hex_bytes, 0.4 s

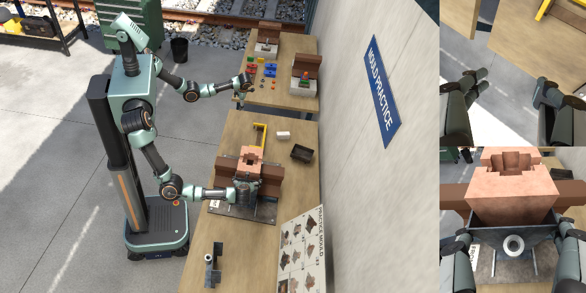R 171 1265 944, 18 59 79, 98 -3 -20, 123, tips 0 -70 147, 12 71 147, -12 69 147. L 150 1220 1537, -8 94 34, 21 35 -91, 80, tips 0 49 146, 12 -48 147, -12 -48 147. Base. Camera 1469, 2 73 68, 100 -2 0

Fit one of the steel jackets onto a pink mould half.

8947FD8CD8008008002428008008008008008008008008008008008008008008005C7800800800800800800800800800800800800
